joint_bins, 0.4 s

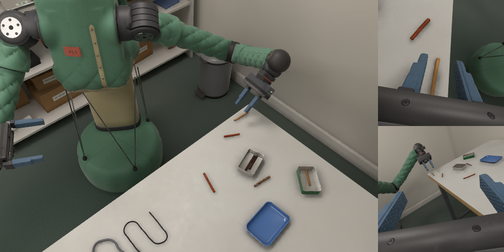R joints 41 21 -14 117 -71 76 -24, 655 -51 260, -14 99 -7, 99 13 -10, 110. L joints -30 49 59 124 -71 97 -48, 421 601 67, 36 -63 -69, -87 -50 0, 40. Torso joints 508. Camera 1217 293 949, -63 8 -77, 12 99 0

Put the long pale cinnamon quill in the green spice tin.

128 128 128 128 128 128 128 255 128 123 117 130 119 121 124 74 128
